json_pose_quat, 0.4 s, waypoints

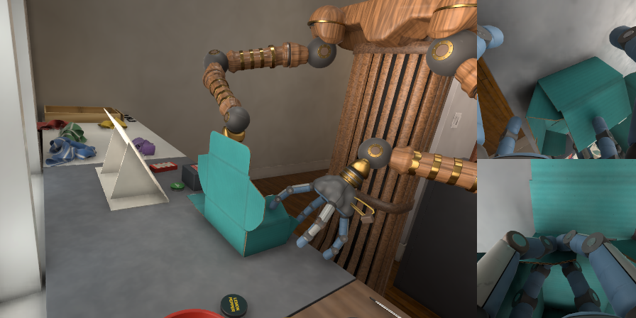R 609 -112 911, 16 0 -99, -69 72 -11, 0, tips 0 -9 176, 10 -1 177, -2 11 178, -11 2 177. L 501 167 936, 50 -26 -83, 71 67 21, 175, tips 0 97 179, 97 0 178, 0 -97 179, -98 1 179. Base. Camera 1061 598 1323, -57 -77 -29, -82 56 11
{"right": {"position": [0.609, -0.112, 0.911], "rotation": [0.072, -0.373, 0.925, -0.031], "gripper": 0.000, "thumb": [0.000, -0.009, 0.176], "index": [0.010, -0.001, 0.177], "middle": [-0.002, 0.011, 0.178], "ring": [-0.011, 0.002, 0.177]}, "left": {"position": [0.501, 0.167, 0.936], "rotation": [0.293, 0.405, 0.866, -0.013], "gripper": 0.175, "thumb": [0.000, 0.097, 0.179], "index": [0.097, 0.000, 0.178], "middle": [0.000, -0.097, 0.179], "ring": [-0.098, 0.001, 0.179]}, "base": [0.000, 0.000, 0.000]}

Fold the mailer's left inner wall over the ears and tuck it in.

{"right": {"position": [0.610, -0.112, 0.903], "rotation": [0.064, -0.375, 0.924, -0.029], "thumb": [0.000, 0.013, 0.160], "index": [-0.025, 0.000, 0.149], "middle": [0.000, -0.026, 0.149], "ring": [0.025, 0.000, 0.149]}, "left": {"position": [0.503, 0.155, 0.936], "rotation": [0.306, 0.386, 0.870, -0.008], "gripper": 0.145, "thumb": [0.000, 0.085, 0.179], "index": [0.077, 0.000, 0.178], "middle": [0.000, -0.079, 0.179], "ring": [-0.081, 0.000, 0.178]}}
